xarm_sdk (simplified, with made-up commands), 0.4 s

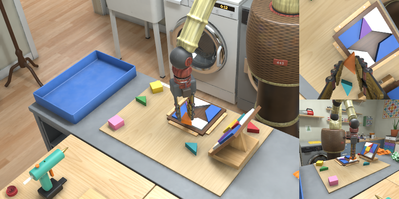R 614 -308 87, 0 0 -100, -62 79 0, 33. Camera 1734 113 1194, -68 -35 -64, -37 92 -10
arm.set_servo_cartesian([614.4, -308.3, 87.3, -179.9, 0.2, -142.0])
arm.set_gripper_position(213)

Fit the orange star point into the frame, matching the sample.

arm.set_servo_cartesian([554.4, -287.7, 87.4, -179.8, 0.1, -102.3])
arm.set_gripper_position(177)
